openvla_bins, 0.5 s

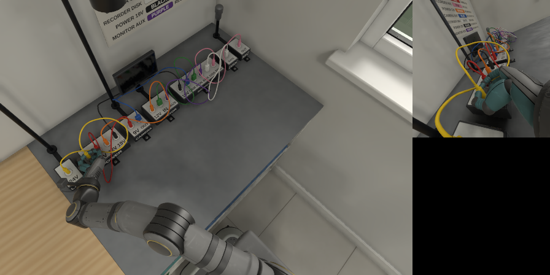R -391 52 851, -68 -47 56, 72 -56 40, 0, tips 16 30 90, 16 47 92, 5 38 53. Base. Camera 1655, 5 -44 -90

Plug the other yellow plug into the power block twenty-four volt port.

129 121 120 128 128 128 1 125 109 140 124 147 141 128 127 132 128 128 128
